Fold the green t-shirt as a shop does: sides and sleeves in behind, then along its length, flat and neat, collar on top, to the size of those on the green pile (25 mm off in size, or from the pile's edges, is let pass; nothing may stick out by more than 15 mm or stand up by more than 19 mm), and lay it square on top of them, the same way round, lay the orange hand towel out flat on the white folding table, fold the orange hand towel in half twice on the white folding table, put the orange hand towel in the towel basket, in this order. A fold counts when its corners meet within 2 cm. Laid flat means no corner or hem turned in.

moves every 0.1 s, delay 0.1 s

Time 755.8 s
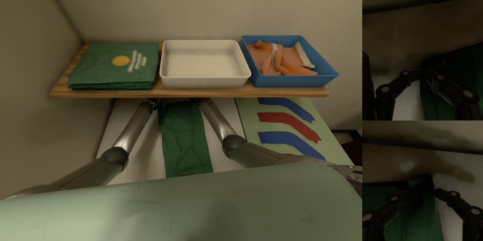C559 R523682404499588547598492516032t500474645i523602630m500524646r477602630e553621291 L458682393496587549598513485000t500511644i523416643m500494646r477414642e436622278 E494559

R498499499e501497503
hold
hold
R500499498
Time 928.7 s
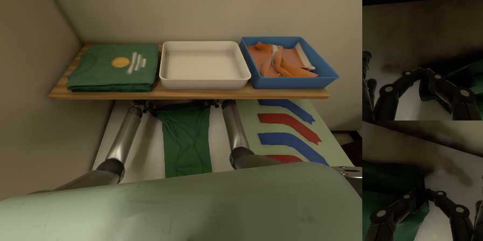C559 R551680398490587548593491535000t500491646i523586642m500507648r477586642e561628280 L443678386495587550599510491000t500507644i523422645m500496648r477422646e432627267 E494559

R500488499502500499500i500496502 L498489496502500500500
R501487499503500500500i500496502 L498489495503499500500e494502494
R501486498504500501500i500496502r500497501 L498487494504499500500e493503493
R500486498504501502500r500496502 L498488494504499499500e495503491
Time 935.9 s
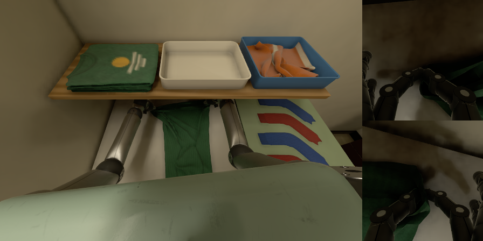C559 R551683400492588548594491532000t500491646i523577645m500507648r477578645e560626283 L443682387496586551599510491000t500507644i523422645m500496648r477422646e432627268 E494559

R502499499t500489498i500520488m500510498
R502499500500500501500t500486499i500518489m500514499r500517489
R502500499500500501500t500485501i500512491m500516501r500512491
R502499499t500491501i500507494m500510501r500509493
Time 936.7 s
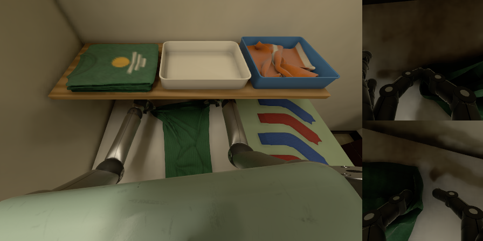C559 R553683401490588547595494532027t500477645i523602629m500522647r477602630e560626284 L443682387496586551599510491000t500507644i523422645m500496648r477422646e432627268 E494559

Rr500502498
Rr500503497
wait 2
R497492500500501500500t500497500m500503500
R494485500500502499500t500494500m500506500
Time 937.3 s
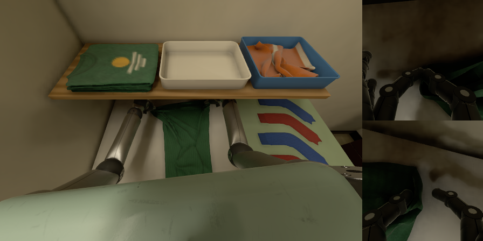C559 R553683401490588547595494532027t500477645i523603629m500521647r477601631e560626284 L443682387496586551599510491000t500507644i523422645m500496648r477422646e432627268 E494559

R491483500500502499500t500490500m500509500
R489485499500502499500t500490500m500510500
R488487498500503499500
R486487497500504499500
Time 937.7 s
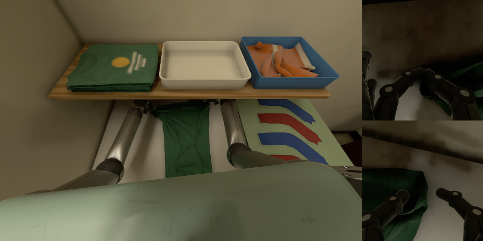C559 R550677401492588547595493529042t500469645i523603629m500529647r477601631e558626284 L443682387496586551599510491000t500507644i523422645m500496648r477422646e432627268 E494559

R484487494500505499500
R482488492500505499500
R480491492500505499500
R479494493500505499500
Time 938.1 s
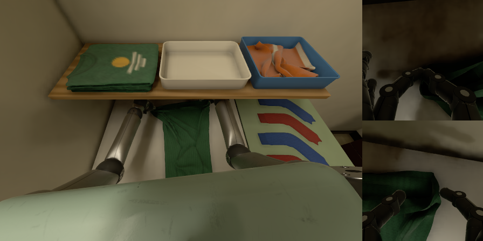C559 R542671399497588547597492522050t500466645i523603629m500533647r477601631e557627282 L443682387496586551599510491000t500507644i523422645m500496648r477422646e432627268 E494559

R479497492500504499500
R478498493500503500500
R478499493500503500500
R478499493500503500500
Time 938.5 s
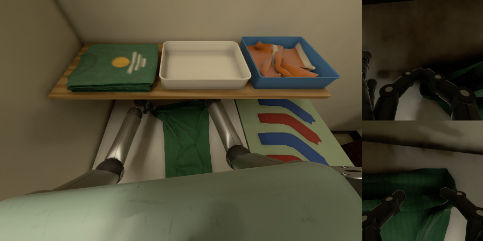C559 R532670396500588547598491516050t500466645i523603629m500533647r477601631e557627282 L443682387496586551599510491000t500507644i523422645m500496648r477422646e432627268 E494559

R478499493500503500500
R478499493500503500500
R478500493500503500500e498497505
R479501493500502500500e498497505
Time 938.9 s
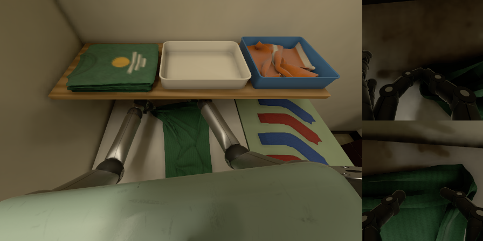C559 R523671394503588547599491511050t500465645i523603629m500533647r477601631e556626283 L443682388496586551599510491000t500507644i523422645m500496648r477422646e432627268 E494559

R480501494500502500500
R481501494500502500500
R482501494500502500500
R482502494500502500500
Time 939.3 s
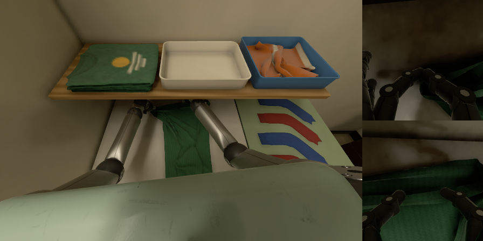C559 R515671392504588547599491508050t500465645i523603629m500533647r477601631e555625285 L443682387496586551599510491000t500507644i523422645m500496648r477422646e432627268 E494559

R482502495500502500500
R484501495500502500500
R491500497
L500499499
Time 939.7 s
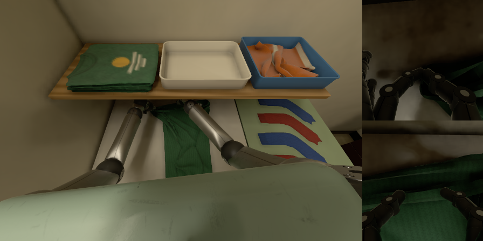C559 R508673390506588547599491505050t500465645i523603629m500533647r477601631e552624286 L443682387496586551599510491000t500507644i523422645m500496648r477422646e432627268 E494559

hold
hold
hold
R495501497500500501500
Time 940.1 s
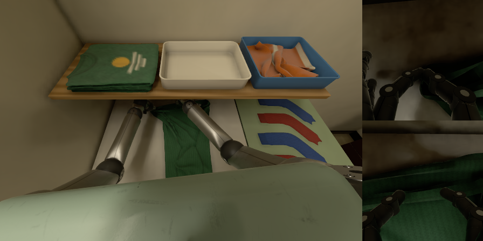C559 R507673389506588547599491505050t500465645i523603629m500533647r477601631e552624287 L443682387496586551599510491000t500507644i523422645m500496648r477422646e432627268 E494559

R490502496500499502500
R489502495
R489503495501498501500
R489505496501498502500
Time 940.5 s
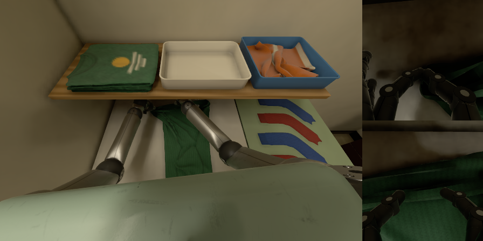C559 R504674388504588547600493506050t500465645i523603629m500533647r477601631e550624286 L443682387496586551599510491000t500507644i523422645m500496648r477422646e432627268 E494559

R489506496500498502500
R489506497500498502500
R490507497500498502500
R493508497500499502500
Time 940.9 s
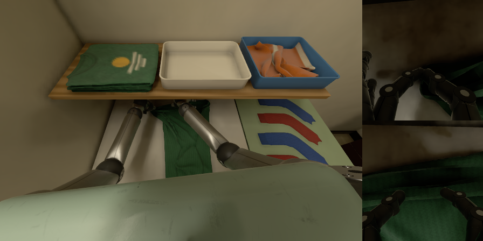C559 R498676387500588547599495509050t500465645i523603629m500533647r477601631e547625284 L443682387496586551599510491000t500507644i523422645m500496648r477422646e432627268 E494559

R494509498
R495509498
R496508498
R498504499
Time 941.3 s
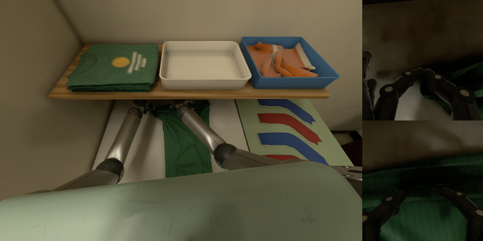C559 R495681387498588547599497510050t500465645i523603629m500533647r477601631e545625283 L443682388496586551599510491000t500507644i523422645m500496648r477422646e432627268 E494559

R500501499
hold
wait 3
R502499500
hold
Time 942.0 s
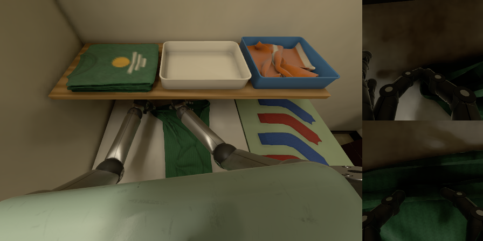C559 R495682387498588547599497510050t500465645i523603629m500533647r477601631e545625283 L443682387496586551599510491000t500507644i523422645m500496648r477422646e432627268 E494559

hold
hold
R500500499
hold
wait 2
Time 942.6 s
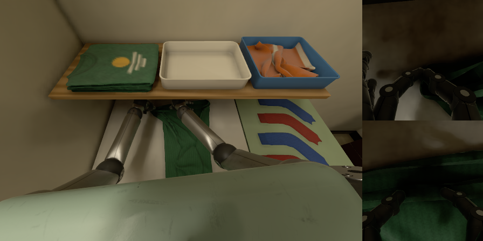C559 R495682387498588547599497510050t500465645i523603629m500533647r477601631e544625283 L443682387496586551599510491000t500507644i523422645m500496648r477422646e432627268 E494559

hold
R501500500
hold
R500499499
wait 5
R501500500
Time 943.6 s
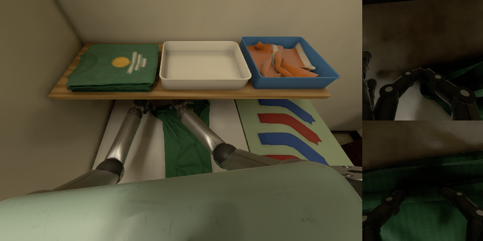C559 R495683387498588547599497510050t500465645i523603629m500533647r477601631e544625283 L443682387496586551599510491000t500507644i523422645m500496648r477422646e432627268 E494559

hold
R500500500
hold
hold
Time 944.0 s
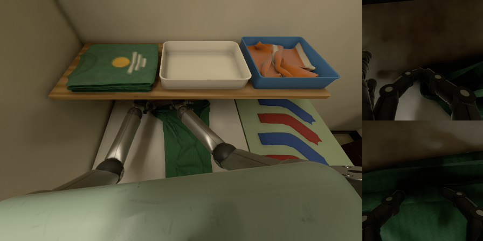C559 R495683387498588547599497510050t500465645i523603629m500533647r477601631e544625284 L443682387496586551599510491000t500507644i523422645m500496648r477422646e432627268 E494559

R501500499
hold
hold
R500500500
hold
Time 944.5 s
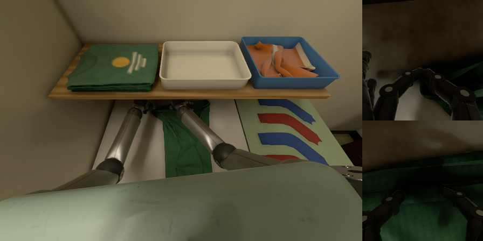C559 R495683387498588547599497510050t500465645i523603629m500533647r477601631e544625284 L443682387496586551599510491000t500507644i523422645m500496648r477422646e432627268 E494559

R500500500
hold
hold
hold
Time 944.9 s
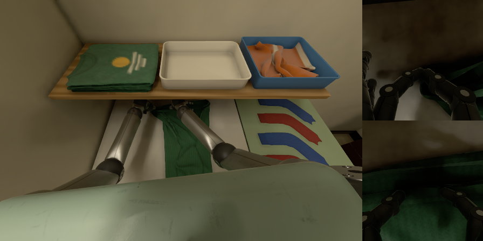C559 R495684387498588547599497510050t500465645i523603629m500533647r477601631e544624284 L443682387496586551599510491000t500507644i523422645m500496648r477422646e432627268 E494559

hold
R501500499
R501500500
hold
R500500500
hold
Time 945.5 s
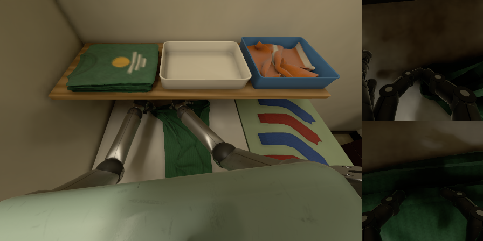C559 R495684388498588547599497510050t500465645i523603629m500533647r477601631e544624284 L443682388496586551599510491000t500507644i523422645m500496648r477422646e432627268 E494559

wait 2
R500500499
hold
Rm500500499
hold
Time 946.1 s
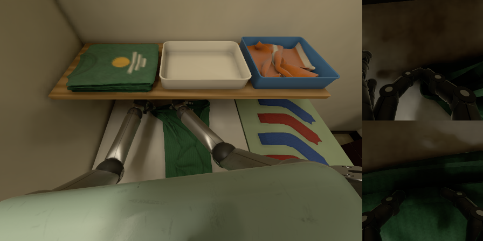C559 R495685388498588547599497510050t500466645i523603629m500533646r477601631e543624284 L443682388496586551599510491000t500507644i523422645m500496648r477422646e432627268 E494559

hold
R501499500t500500499
R501500502
R500500503
R500500504m500500501
R500499503t500499500
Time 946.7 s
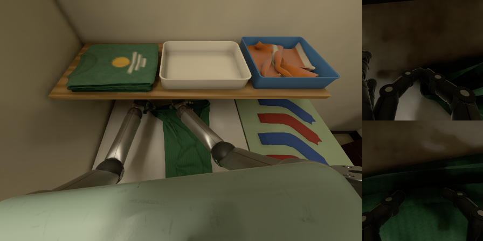C559 R495685389498588547599497510050t500466644i523603629m500533646r477601631e543624285 L443682388496586551599510491000t500507644i523422645m500496648r477422646e432627268 E494559

R500499503
R500499503
R501498504
R501499504t500499501
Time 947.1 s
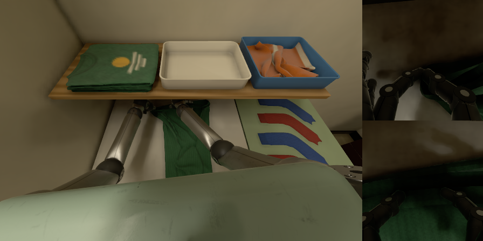C559 R495685391498588547599497510050t500465644i523603629m500533647r477601631e542623287 L443682388496586551599510491000t500507644i523422645m500496648r477422646e432627268 E494559

R500499505
R499499505t500500501
R499499505t500501500
R500500504
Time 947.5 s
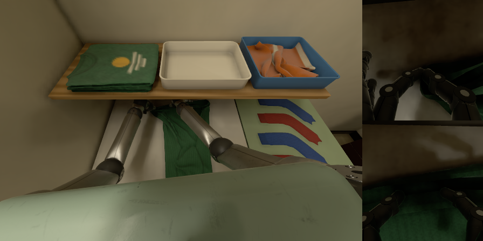C559 R494685393498588547599497510051t500465645i523603629m500533647r477601631e541621288 L443682387496586551599510491000t500507644i523422645m500496648r477422646e432627268 E494559

R500499505
R500500505
R500500505
R500500504
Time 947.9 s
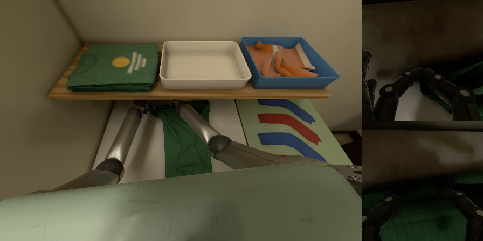C559 R494685396498588547599497510050t500465645i523603629m500533647r477601631e539619291 L443682387496586551599510491000t500507644i523422645m500496648r477422646e432627268 E494559

R500499504
R500500504
R501500504
R501500504
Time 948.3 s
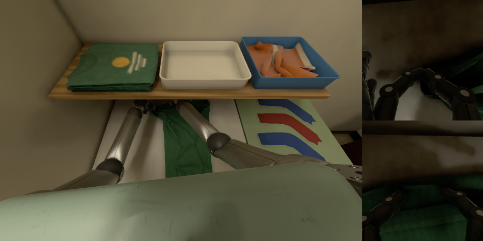C559 R494685398498588547599497510050t500466645i523603629m500533647r477601631e538618293 L443682387496586551599510491000t500507644i523422645m500496648r477422646e432627268 E494559

R500499503
R500499503t500499500
R500498503
hold
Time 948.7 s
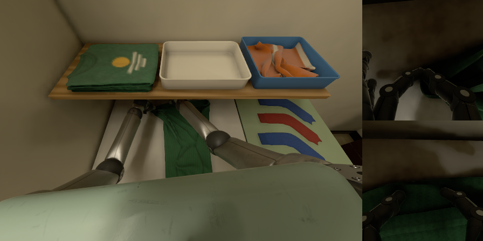C559 R494685400498588547599497510050t500465645i523603629m500533647r477601631e537617294 L443682387496586551599510491000t500507644i523422645m500496648r477422646e432627268 E494559

hold
R501499500
hold
hold
hold
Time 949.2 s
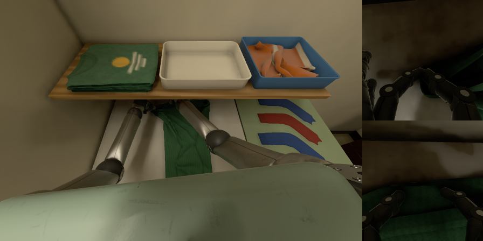C559 R494685400498588547599497510050t500465645i523603629m500533647r477601631e537616295 L443682387496586551599510491000t500507644i523422645m500496648r477422646e432627268 E494559

R501491498t500502500m500497499r500502498
R502485497t500506500m500494500
R505485496500499499500t500509500
R508488496t500505500m500495500
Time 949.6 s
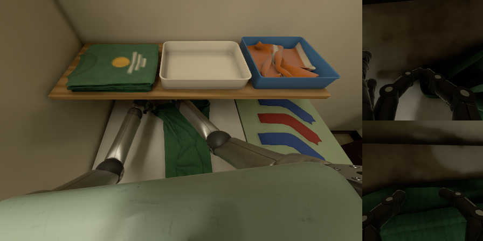C559 R495681400498588547599497511042t500469645i523603629m500529647r477600631e538617293 L443682387496586551599510491000t500507644i523422645m500496648r477422646e432627268 E494559

R513490496t500505500m500495500
R518491497t500505499i500499501m500491498r500502498
R522492496500499500500t500519494i500497503m500472490r500499500
R525493495t500502500i500500501m500499500r500503497
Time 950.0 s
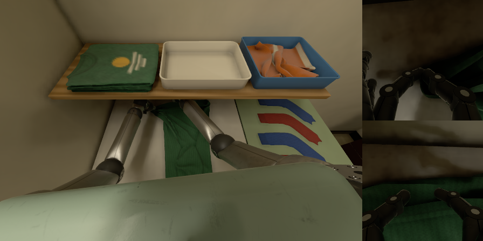C559 R502677398498588547599496511024t500476644i523602629m500518645r477599632e543621290 L443682387496586551599510491000t500507644i523422645m500496648r477422646e432627268 E494559

R526496495t500507499i500499501m500493499r500503497
R525498495500499500500t500494503i500501499m500513505r500504496
R524499494r500504496
R522499494501499500500m500508502
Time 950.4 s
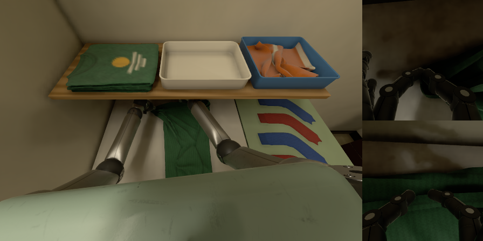C559 R512676396497588547599496513023t500478645i523602630m500519646r477598634e549624286 L443682387496586551599510491000t500507644i523422645m500496648r477422646e432627268 E494559

R521499494500499500500r500507494
R521499494500499500500
R518499494500499500500t500499500r500504496
R518500493500499500500e509504493
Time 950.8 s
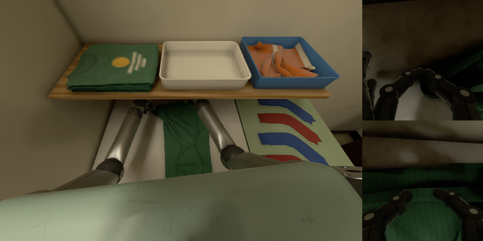C559 R521676394497588547599496514029t500476645i523602629m500523647r477603629e553627281 L443682387496586551599510491000t500507644i523422645m500496648r477422646e432627268 E494559

R517499494500499500500
R516500494500499500500
R509499496
hold
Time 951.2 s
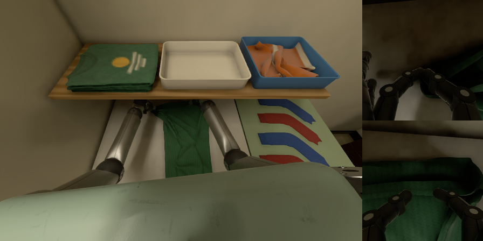C559 R527676392496588547599496516030t500476645i523602629m500523647r477602629e555629278 L443682388496586551599510491000t500507644i523422645m500496648r477422646e432627268 E494559

hold
hold
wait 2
R507498501500502500500t500499500m500501500
R514498502500503500500
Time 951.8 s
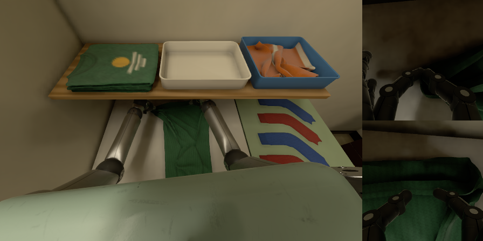C559 R527676392496588547599496515030t500476645i523602629m500523647r477602629e555629278 L443682388496586551599510491000t500507644i523422645m500496648r477422646e432627268 E494559

R517497503500504500500
R517497503500505499500
R518496503500505499500
R519497503500505499500
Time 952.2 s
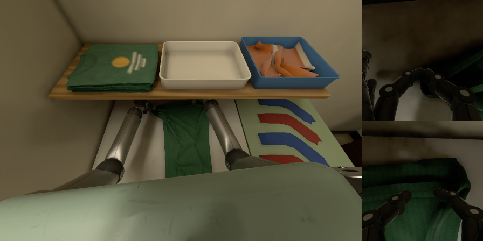C559 R534675394499588547599496509031t500475645i523602629m500524647r477602629e557628279 L443682388496586551599510491000t500507644i523422645m500496648r477422646e432627268 E494559

R519498503500506500500
R518499503500507500500
R517499503500507500500
R516498502500508499500
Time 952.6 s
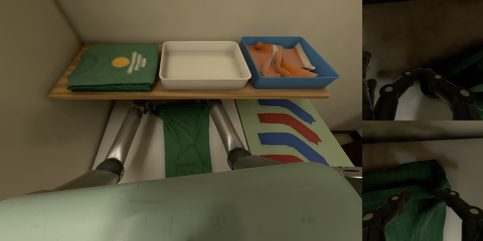C559 R542675395504588547600495501031t500475645i523602629m500524647r477602629e559628280 L443682387496586551599510491000t500507644i523422645m500496648r477422646e432627268 E494559

R514498502500508499500
R512499501501507500500
R511499501501506500500
R509499500500505500500
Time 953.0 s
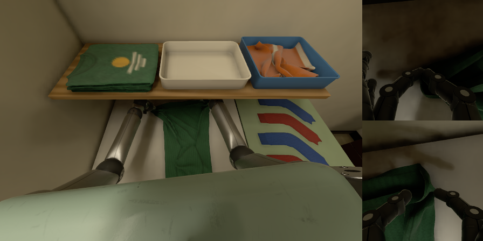C559 R548674397509588546599495489031t500475645i523602629m500524647r477602629e561627281 L443682387496586551599510491000t500507644i523422645m500496648r477422646e432627268 E494559

R506499500
R502499500500502500500
hold
hold
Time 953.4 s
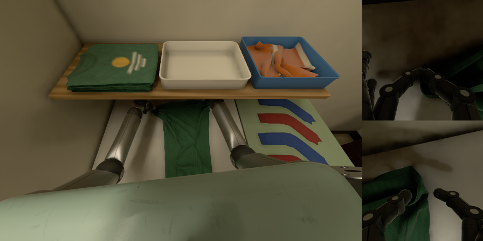C559 R551675397512588546599495484031t500475645i523602629m500524647r477602629e562627282 L443682387496586551599510491000t500507644i523422645m500496648r477422646e432627268 E494559

hold
hold
R499499499
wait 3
R500502498
R501505498500501501500
